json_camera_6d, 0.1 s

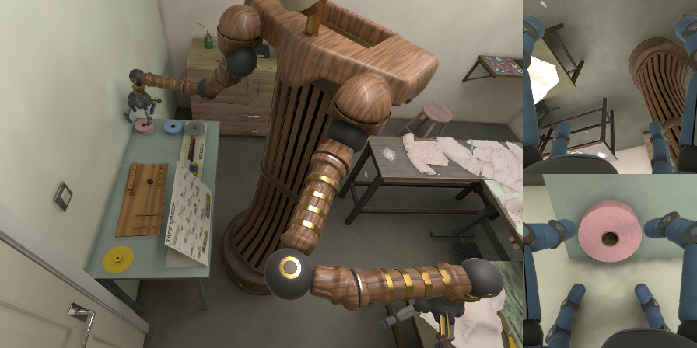R -735 -354 1737, -25 59 77, -67 47 -58, 120, tips 0 -69 179, 70 0 179, 0 70 179, -69 0 179. L 449 397 843, -10 60 79, -90 28 -32, 195, tips 0 110 179, 110 0 179, 0 -110 179, -110 0 179. Base. Camera 1339, 10 -60 -79
{"right": {"position": [-0.735, -0.354, 1.737], "rotation": [0.701, 0.657, -0.276, -0.667, 0.468, -0.580], "gripper": 0.120, "thumb": [0.000, -0.069, 0.179], "index": [0.070, 0.000, 0.179], "middle": [0.000, 0.070, 0.179], "ring": [-0.069, 0.000, 0.179]}, "left": {"position": [0.449, 0.397, 0.843], "rotation": [0.415, 0.749, -0.517, -0.905, 0.279, -0.322], "gripper": 0.195, "thumb": [0.000, 0.110, 0.179], "index": [0.110, 0.000, 0.179], "middle": [0.000, -0.110, 0.179], "ring": [-0.110, 0.000, 0.179]}, "base": [0.000, 0.000, 0.000]}

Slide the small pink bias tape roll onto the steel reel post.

{"right": {"position": [-0.736, -0.347, 1.745], "rotation": [0.701, 0.657, -0.276, -0.667, 0.468, -0.580], "gripper": 0.120, "thumb": [0.000, -0.070, 0.179], "index": [0.070, 0.000, 0.179], "middle": [0.000, 0.070, 0.179], "ring": [-0.069, 0.000, 0.179]}, "left": {"position": [0.448, 0.397, 0.843], "rotation": [0.415, 0.749, -0.516, -0.905, 0.279, -0.321], "gripper": 0.195, "thumb": [0.000, 0.110, 0.179], "index": [0.110, 0.000, 0.179], "middle": [0.000, -0.110, 0.179], "ring": [-0.110, 0.000, 0.179]}, "base": [0.000, 0.000, 0.000]}
